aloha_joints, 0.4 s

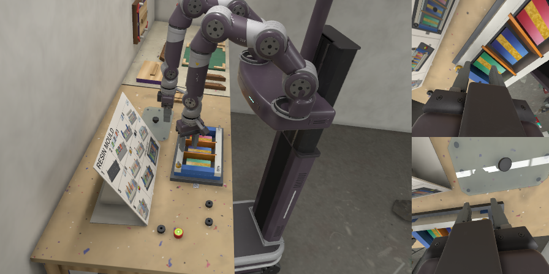R joints -3 53 19 101 0 7 17, 421 -169 106, 0 0 -100, -23 -97 0, 45. L joints -24 48 23 105 -1 4 -51, 368 55 116, 0 0 -100, -97 -26 0, 44. Torso joints 878. Base. Camera 582 977 922, -23 -75 -62, -97 21 11
[-0.412, 0.831, 0.404, 1.834, -0.014, 0.071, -0.882, 0.46, -0.057, 0.924, 0.325, 1.758, -0.003, 0.131, 0.289, 0.47, 0.878, 0.000, 0.000, 0.000]

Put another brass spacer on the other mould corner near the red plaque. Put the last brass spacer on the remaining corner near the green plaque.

[-0.535, 0.834, 0.415, 1.857, 0.010, 0.034, -0.784, 0.46, 0.047, 1.236, 0.159, 1.303, 0.001, 0.440, 0.243, 0.47, 0.878, 0.000, 0.000, 0.000]
